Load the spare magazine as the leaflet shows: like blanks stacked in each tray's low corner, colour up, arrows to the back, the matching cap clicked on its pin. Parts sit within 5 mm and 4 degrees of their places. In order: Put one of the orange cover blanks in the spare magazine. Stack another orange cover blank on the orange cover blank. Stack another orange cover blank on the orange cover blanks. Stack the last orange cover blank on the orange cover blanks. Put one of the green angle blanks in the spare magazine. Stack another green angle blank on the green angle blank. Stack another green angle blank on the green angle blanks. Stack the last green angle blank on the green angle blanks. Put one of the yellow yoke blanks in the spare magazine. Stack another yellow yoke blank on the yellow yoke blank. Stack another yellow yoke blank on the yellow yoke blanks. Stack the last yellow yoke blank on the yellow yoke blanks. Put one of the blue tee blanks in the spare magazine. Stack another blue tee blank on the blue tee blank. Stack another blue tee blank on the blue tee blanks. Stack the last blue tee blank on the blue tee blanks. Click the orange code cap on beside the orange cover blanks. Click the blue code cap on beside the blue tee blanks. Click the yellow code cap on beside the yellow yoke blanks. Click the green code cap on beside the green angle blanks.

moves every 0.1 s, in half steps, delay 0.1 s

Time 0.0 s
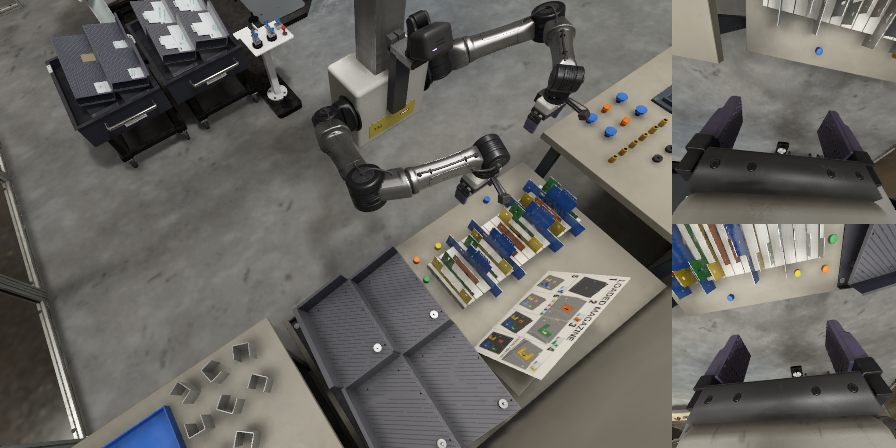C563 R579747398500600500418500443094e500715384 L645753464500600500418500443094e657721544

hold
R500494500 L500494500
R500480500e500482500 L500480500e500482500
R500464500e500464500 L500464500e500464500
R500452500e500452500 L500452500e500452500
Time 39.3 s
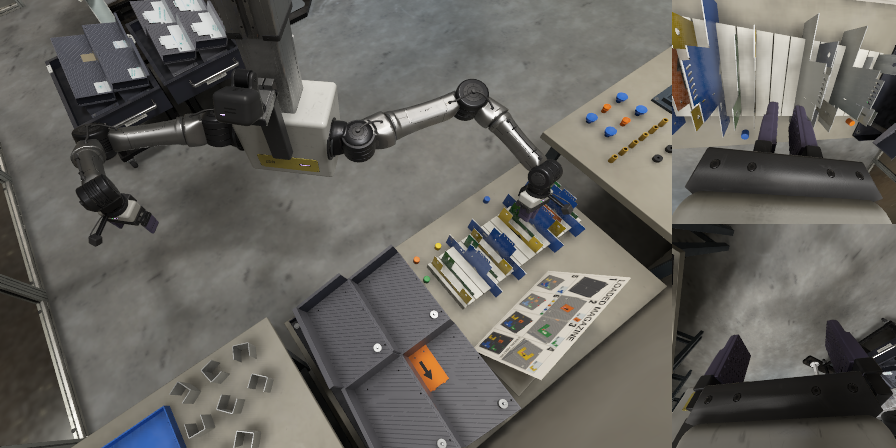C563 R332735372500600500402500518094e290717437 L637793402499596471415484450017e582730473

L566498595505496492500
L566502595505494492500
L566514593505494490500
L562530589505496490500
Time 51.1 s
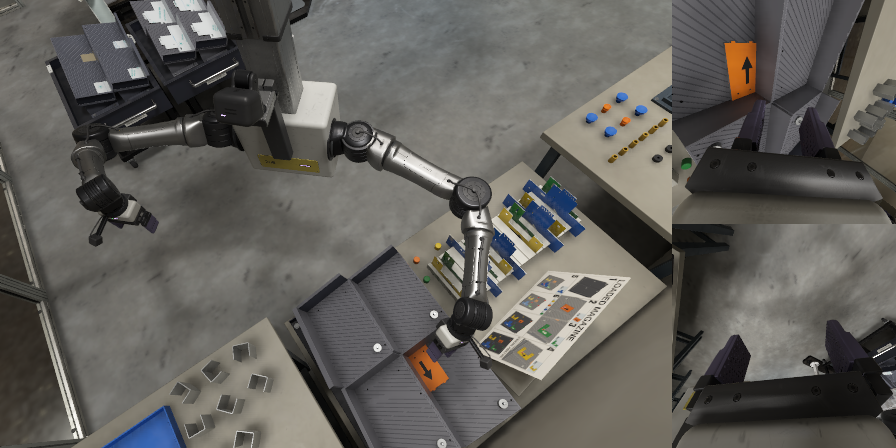C563 R332735372500600500402500518094e290717437 L545782286461582458420447471045e573739386

hold
hold
B497503507
B492508519
B486514535
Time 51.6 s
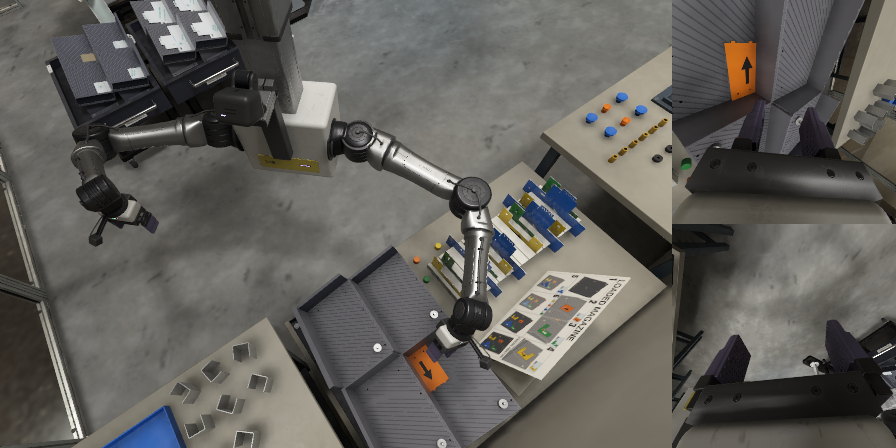C563 R332735372500600500402500518094e291717437 L546782286461582458421447470045e574739387

B481521549
B476527561
B474531569
B473535575
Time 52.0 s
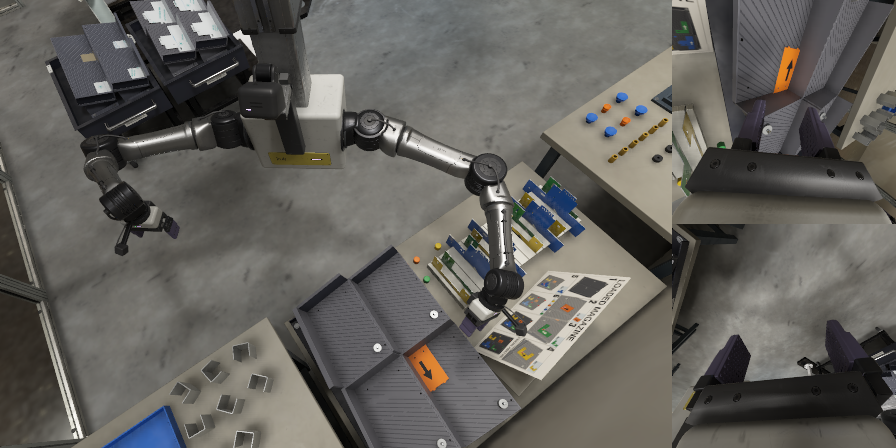C563 R357735364500600500400500503094e310717419 L582782311468582452426447459045e597739420

B474538578
B477539577
B481538573
B484535565
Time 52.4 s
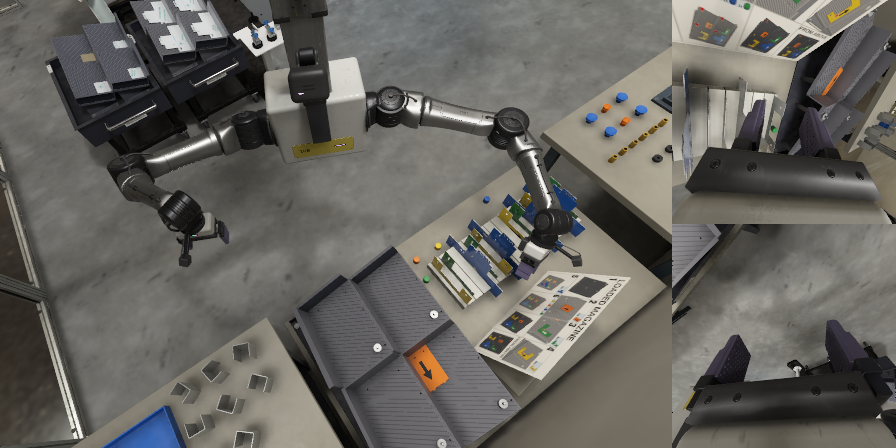C563 R398735357500600500402500481094e339717399 L628782355479582446437447443045e619739463

B488530556
B492523543
B496515529
hold
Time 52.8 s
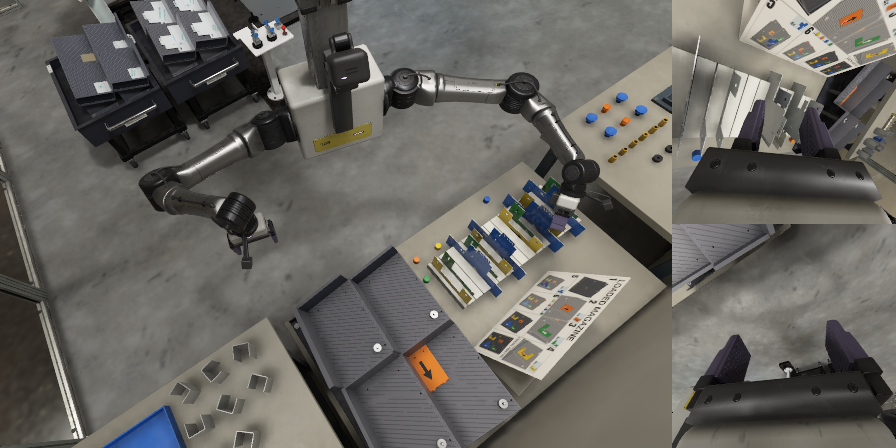C563 R427735355500600500406500467094e359717389 L655782387487582444446447435045e629739489

hold
hold
hold
hold
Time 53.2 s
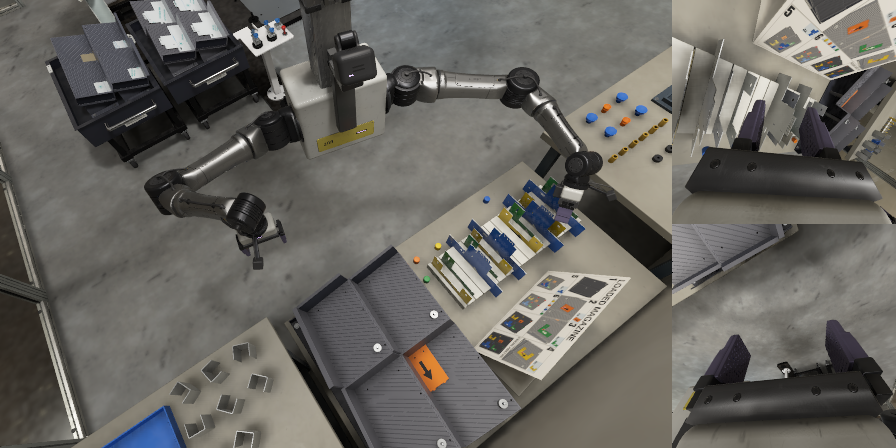C563 R428735354500600500406500466094e360717389 L655782388488582444447447434045e629739489

hold
hold
hold
L500500500
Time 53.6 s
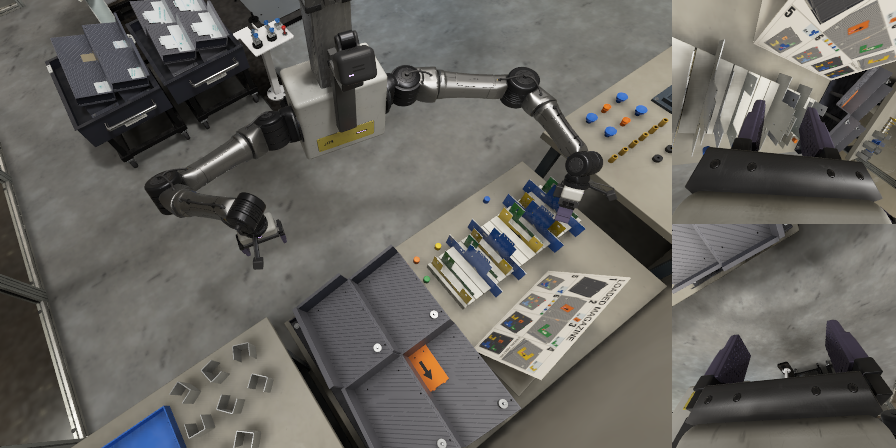C563 R428735354500600500406500466094e360717389 L656782389488582444447447434045e629739489

hold
hold
L508510519506504499473
L516520543514510499500
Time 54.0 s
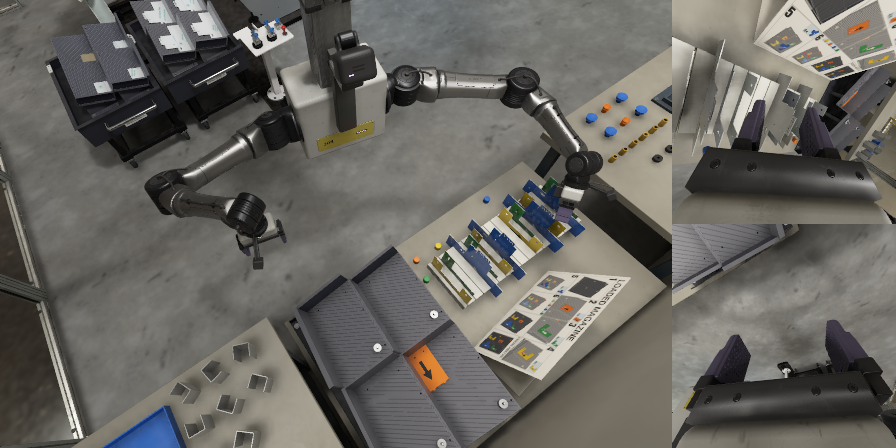C563 R428735354500600500406500466094e360717389 L656782389488582444447447434045e629739489

L528530570524514496500
L535536583530518495500
L540542593534520495500
L540542595534520495500
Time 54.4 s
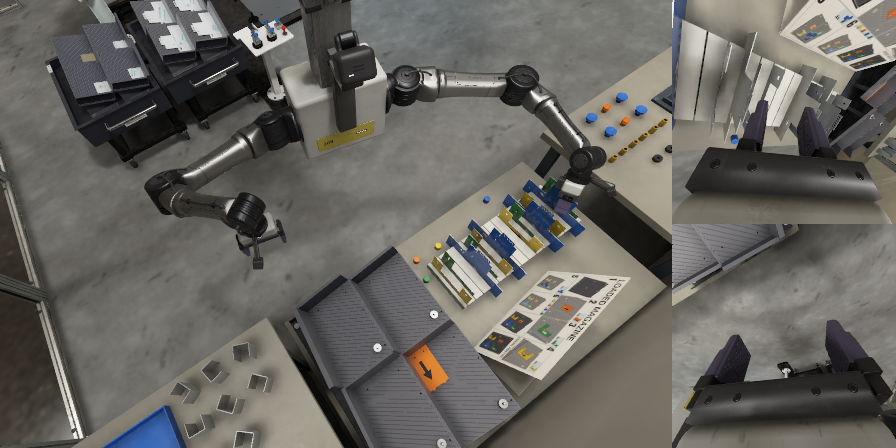C563 R428735355500600500406500466094e360717389 L662788404485591460438460432029e629740493

L541542597534520495500
L541542597536520495500
L541542597536522495500
L540540595534522495500
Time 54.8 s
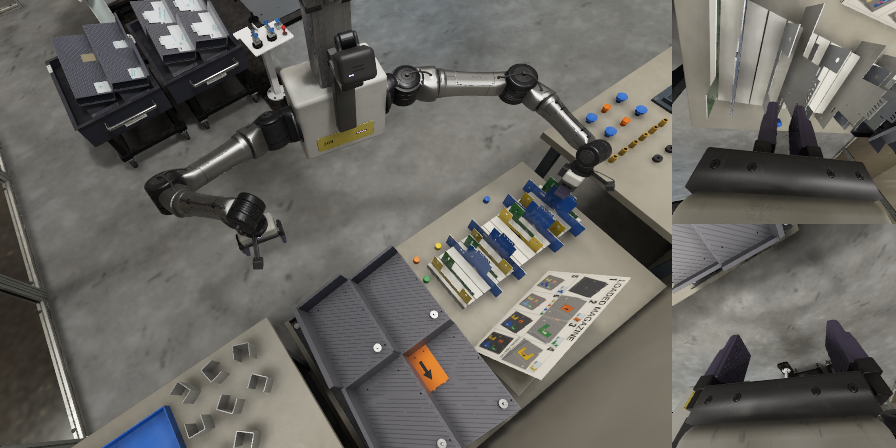C563 R428735355500600500406500466094e360717389 L671797423484598486427479435018e629741495

L540540595534520493500
L538542587532518493500
L525546562522512496500e501504492
L513546533512508499500e501508486
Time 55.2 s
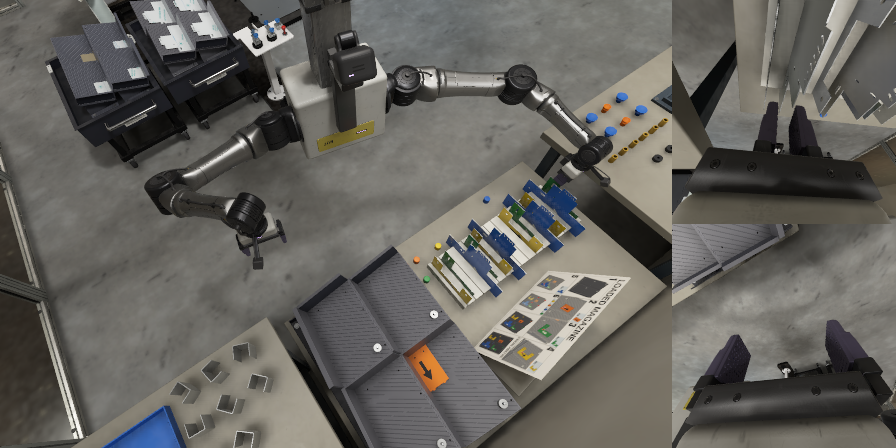C563 R428735355500600500406500466094e360717389 L678805442487599509418495442018e629742495

L505528510
L502512502
hold
hold
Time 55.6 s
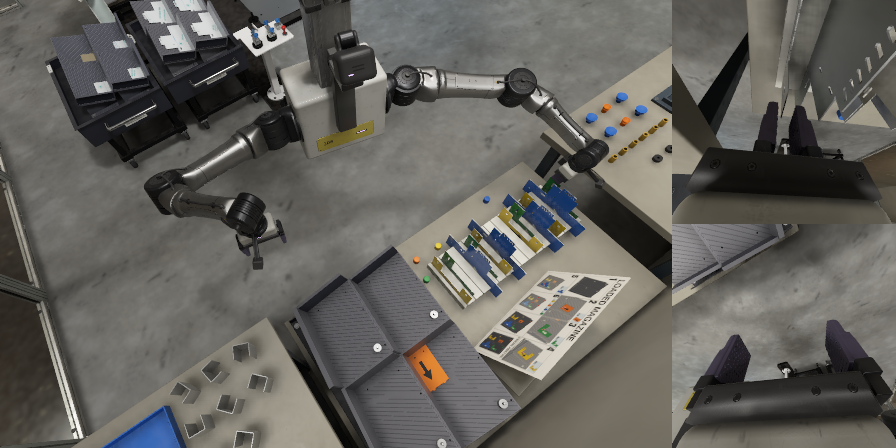C563 R428735354500600500406500466094e360717389 L679811444488598513417497444018e629743493

L500516500
L498532500
L498540498502498498500
L500536498502498498483
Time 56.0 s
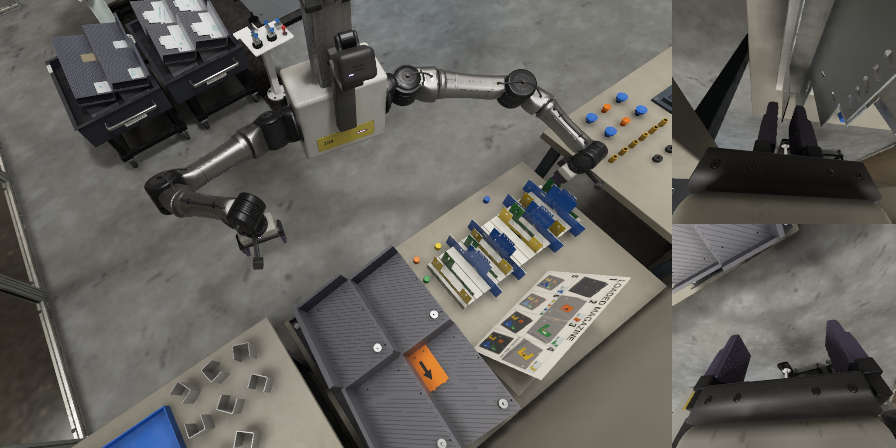C563 R428735354500600500406500466094e360717389 L679814444488598513417497444018e628744493

L500524498
L500510500
hold
hold
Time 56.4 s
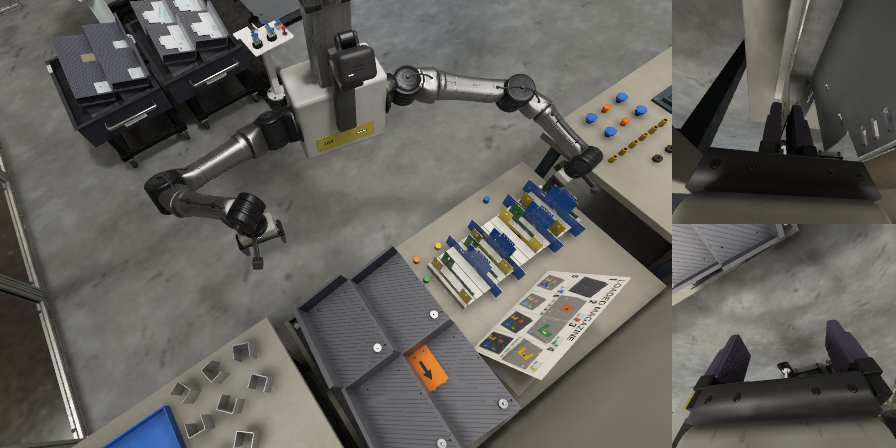C563 R428735354500600500406500466094e360717389 L679819444489598513418498443006e628746491

hold
hold
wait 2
L502480502
L502460502
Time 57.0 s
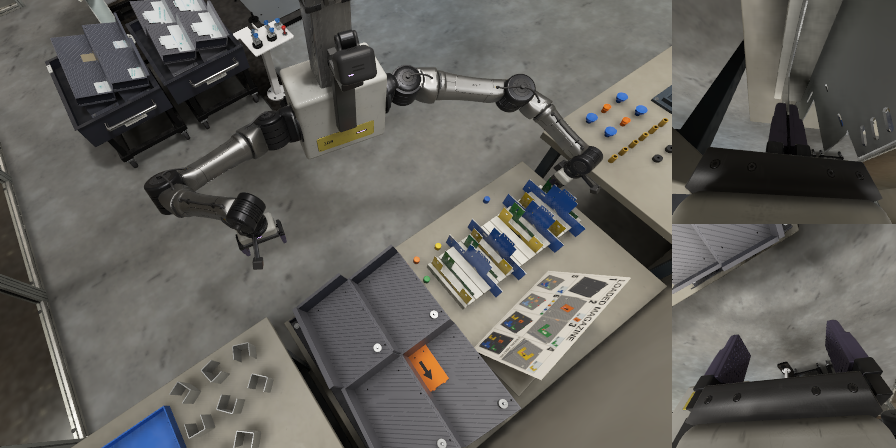C563 R428735354500600500406500466094e360717389 L679818444488598514417498444001e628746491

L504440502
L504428500
L502414500
L500404500
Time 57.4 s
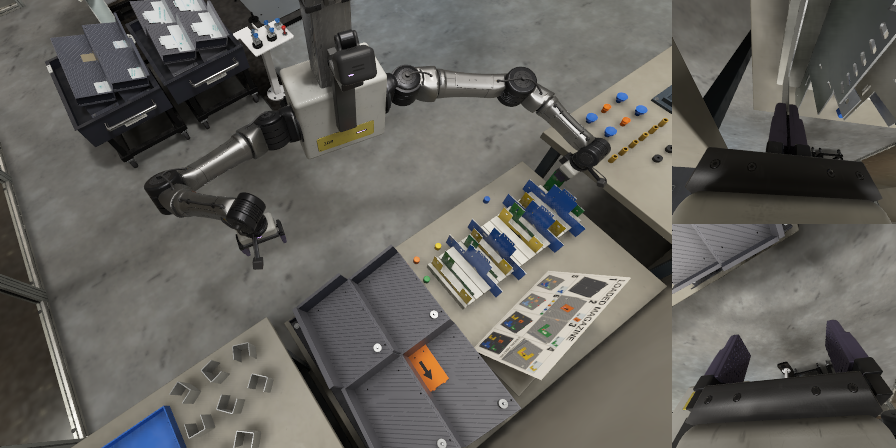C563 R428735354500600500406500466094e360717389 L680804444489598513417498444001e629741495

L500398500
L502396498
L502400498
L500408500
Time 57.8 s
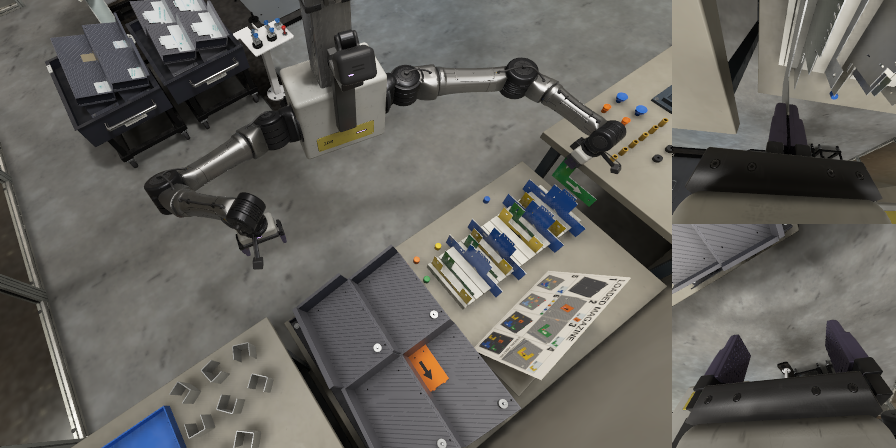C563 R428735354500600500406500466094e360717389 L680783444489598514418498444001e629736498

Re500502500 L500426500e500476500
L500446500e500482498
L500470498e498490498
Le500496498
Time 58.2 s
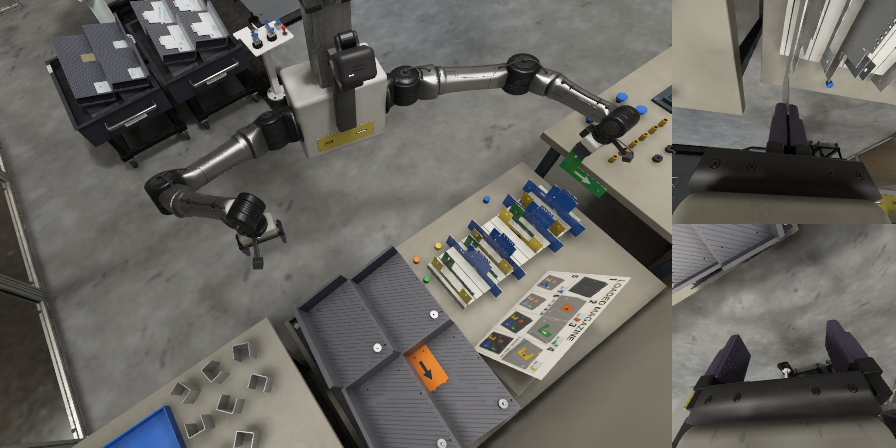C563 R428735354500600500406500466094e360718389 L680771444489598513418498443001e629733498

L500500500
hold
B500499499
B501496493
B502490480
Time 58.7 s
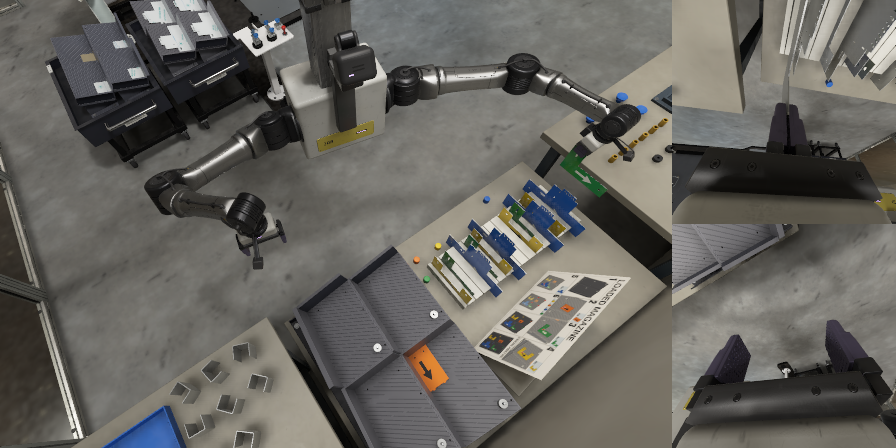C563 R428735355500600500406500466094e360717389 L679771444489598514417498444001e629732497

B504481465
B507473451
B510467440
B513463431
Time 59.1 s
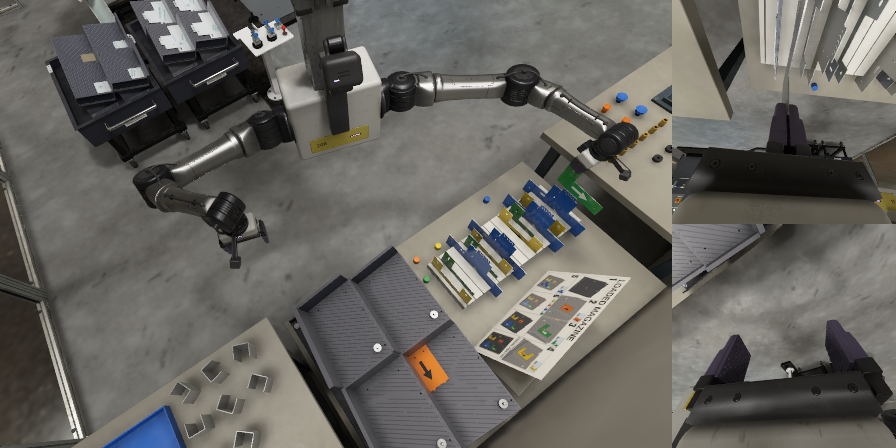C563 R412735356500600500403500474094e346717396 L670771424490598515413498451001e624732480

B516461425
B518460422
B520461422
B521464426
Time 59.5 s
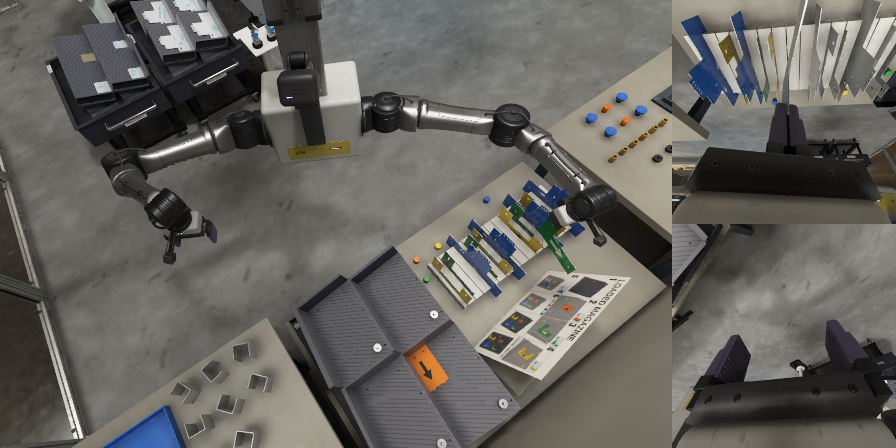C563 R368735362500600500400500497094e311718419 L635771367493598517404498473001e601732428

B521469433
B519475442
B516481454
B511487468
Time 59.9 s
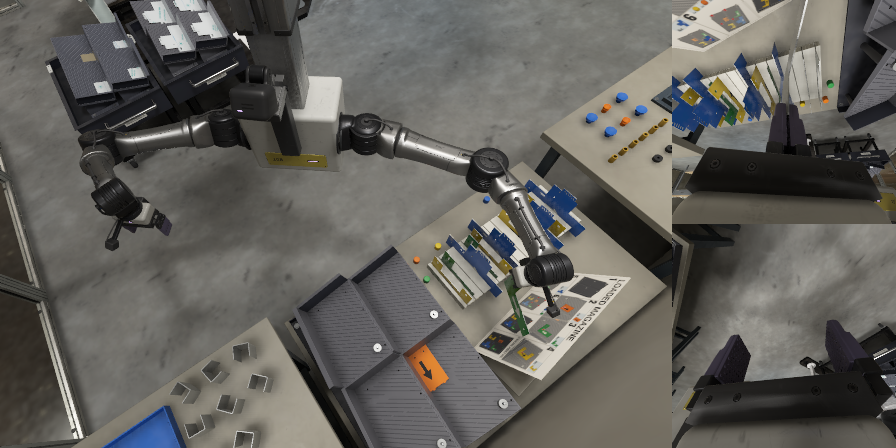C563 R340735370500600500401500514094e296718433 L604771331496598517401498489001e584732402

B506493483
hold
hold
hold
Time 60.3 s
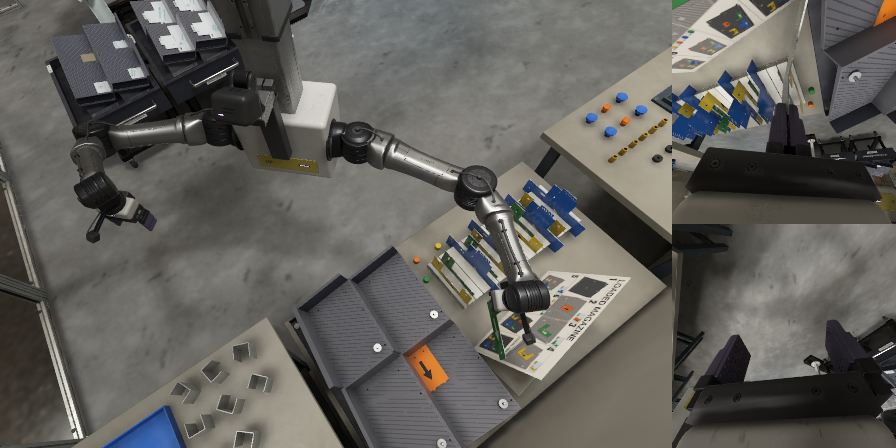C563 R330735375500600500402500520094e290718440 L591771319497598518400498495001e576732391

hold
hold
hold
hold
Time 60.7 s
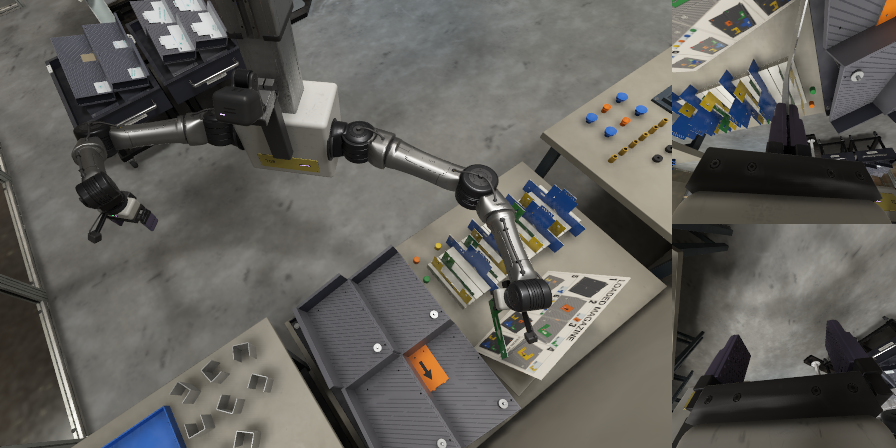C563 R331735375500600500402500520094e291718440 L592771319497598518400498495001e577732391

L498500498
L477506488497498506500
L452512474491494513500
L424518460488490521500
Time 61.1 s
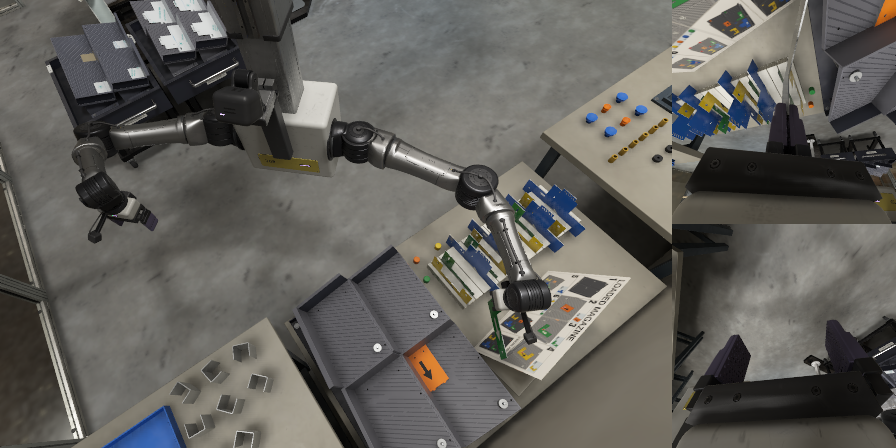C563 R331735375500600500402500520094e291717440 L590771319496598517400497495001e576732391

L405522450486488525500
L395526443484488529500
L393526443482488530500
L391526443483488532500
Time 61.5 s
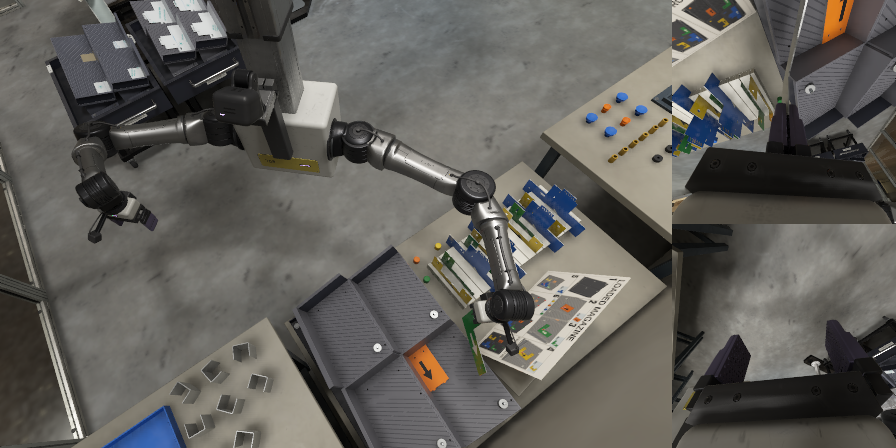C563 R331735375500600500402500520094e291717440 L573776309479597507403480488001e574735387

L391526443483486532500
L391526441483486532500e482518473
L393524441481486530500e482516473
L393524441481488530500e477522472
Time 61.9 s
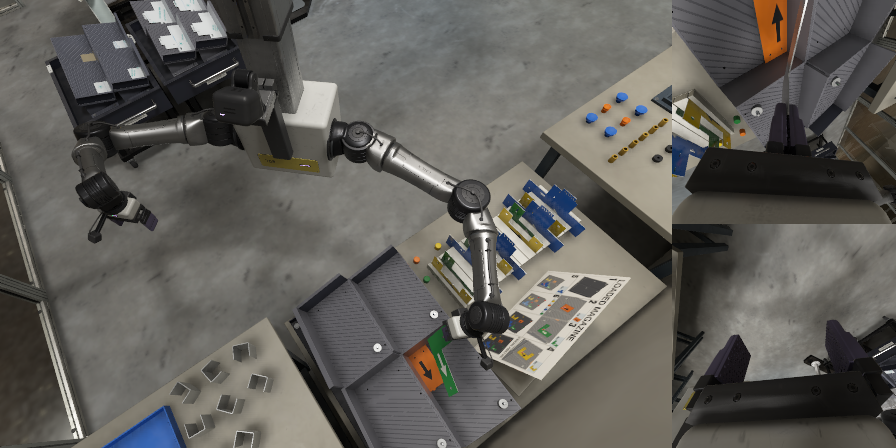C563 R331735375500600500402500520094e291717440 L547782296456589491412455483001e570739381

L393524443482488530500e476524474
L395528443482488530500
L397532443482488528500
L403544444486488525500
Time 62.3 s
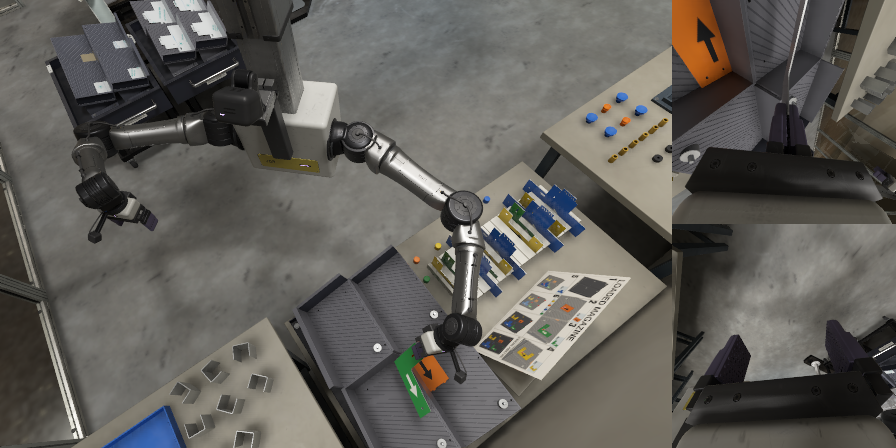C563 R331735375500600500402500520094e291718440 L528787286442579478423438483001e566743376

L411558449488490521500
L424574454491494513500
L436582461495496506500
L453574472496498504500
